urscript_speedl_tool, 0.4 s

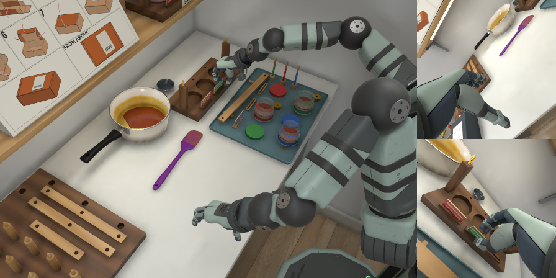R 78 880 1032, -6 100 4, -84 -7 54, 18, tips 12 24 105, 20 54 105, 5 54 106, -8 34 55. L 51 799 427, -1 100 0, 85 1 -53, 81, tips 13 10 103, 18 -89 104, 3 -90 105, -11 -90 102. Base. Camera 971, 3 76 65, 100 -3 0

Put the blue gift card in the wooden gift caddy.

speedl(in_tool([0.113, -0.188, 0.012, 0.14, -0.02, 0.05]), a=5) # right
rq_move(196) # right
set_thumb([0.000, 0.000, 0.000]) # right
set_index([0.000, 0.000, 0.000]) # right
set_middle([0.000, 0.000, 0.000]) # right
set_ring([0.000, 0.000, 0.000]) # right
speedl(in_tool([0.000, 0.000, 0.000, 0.00, 0.00, 0.00]), a=5) # left
rq_move(0) # left
set_thumb([0.000, 0.000, 0.000]) # left
set_index([0.000, 0.000, 0.000]) # left
set_middle([0.000, 0.000, 0.000]) # left
set_ring([0.000, 0.000, 0.000]) # left
set_base([0.000, 0.000, 0.000])
